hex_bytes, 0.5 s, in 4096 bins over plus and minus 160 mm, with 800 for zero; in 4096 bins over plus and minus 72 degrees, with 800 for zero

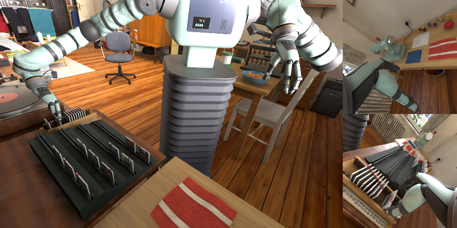R -427 387 567, -1 100 1, 76 1 -64, 37, tips 13 5 105, 13 72 105, 5 37 53. L 312 157 462, 0 100 0, -13 0 99, 81, tips 13 10 103, 18 -89 104, 3 -90 105. Base. Camera 1217, 4 52 85, 100 -7 0

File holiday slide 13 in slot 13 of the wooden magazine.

7C5B7A6C17F67FC7FF81F8008008008008008008007FB84B8008057FE800800800000800800800800800800800800800800800800
